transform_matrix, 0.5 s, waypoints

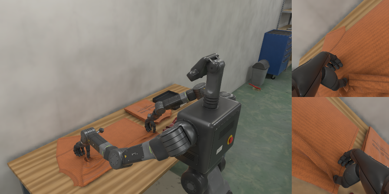R 538 -246 26, -21 0 -98, 98 2 -21, 37, tips 15 21 124, 21 73 125, 4 73 125, -12 73 121, -28 75 109. L 655 248 29, -9 0 -100, -100 -1 9, 36, tips 15 -21 124, 21 -72 125, 4 -73 125, -12 -73 122, -27 -75 109. Base. Camera -396 839 992, 61 -66 -43, -73 -68 2
right matrix: -0.018 0.977 -0.213 0.538 1.000 0.019 -0.001 -0.246 0.003 -0.213 -0.977 0.026; gripper: 0.037; thumb: 0.015 0.021 0.124; index: 0.021 0.073 0.125; middle: 0.004 0.073 0.125; ring: -0.012 0.073 0.121; little: -0.028 0.075 0.109
left matrix: 0.011 -0.996 -0.094 0.655 -1.000 -0.011 0.004 0.248 -0.005 0.094 -0.996 0.029; gripper: 0.036; thumb: 0.015 -0.021 0.124; index: 0.021 -0.072 0.125; middle: 0.004 -0.073 0.125; ring: -0.012 -0.073 0.122; little: -0.027 -0.075 0.109
base: 0.000 0.000 0.000

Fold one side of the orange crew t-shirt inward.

right matrix: -0.020 1.000 -0.004 0.599 1.000 0.020 0.001 -0.244 0.001 -0.004 -1.000 0.034; thumb: 0.015 0.020 0.124
left matrix: 0.011 -0.977 0.214 0.710 -1.000 -0.010 0.004 0.249 -0.002 -0.214 -0.977 0.040; gripper: 0.037; index: 0.021 -0.073 0.125; ring: -0.012 -0.073 0.121; little: -0.027 -0.074 0.109
